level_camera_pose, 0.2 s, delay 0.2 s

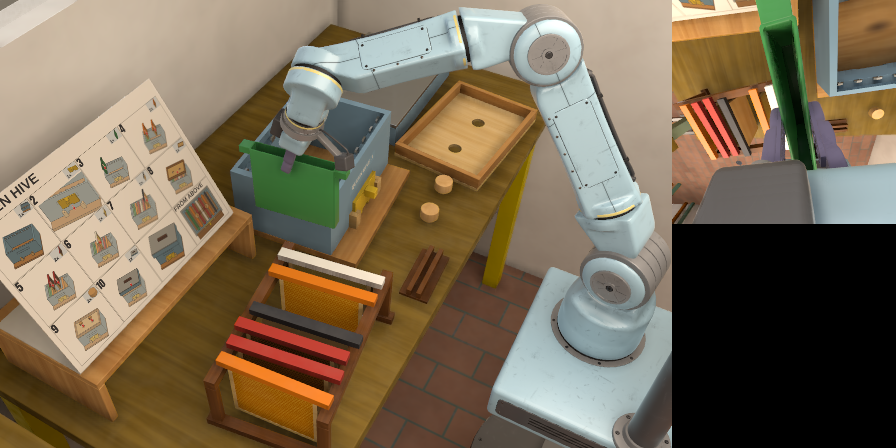R -78 806 922, -27 96 10, 38 0 93, 24. Camera 1125, 0 72 70, 100 0 0
R480701480473596510538500593024

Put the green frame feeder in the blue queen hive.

R476702504474596512540500591020
